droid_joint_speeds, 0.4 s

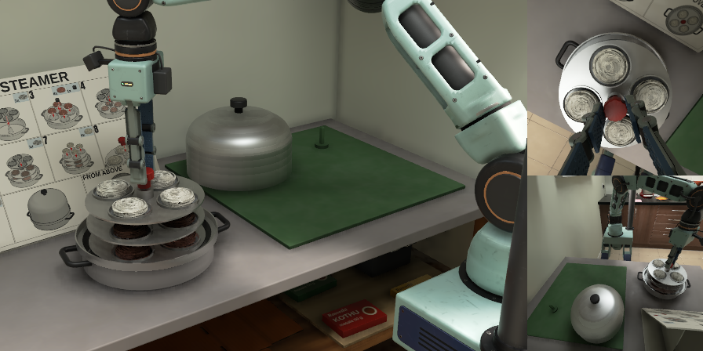R joints -12 41 40 68 -25 79 5, 515 333 172, 1 1 -100, 70 -71 0, 32. Torso joints 212. Base. Camera -507 824 636, 75 -54 -40, -58 -81 0

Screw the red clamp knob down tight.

[-0.22, -0.10, -0.41, 0.02, 0.27, -0.07, 1.87, 0.82, 0.000, 0.000, 0.000, 0.000]
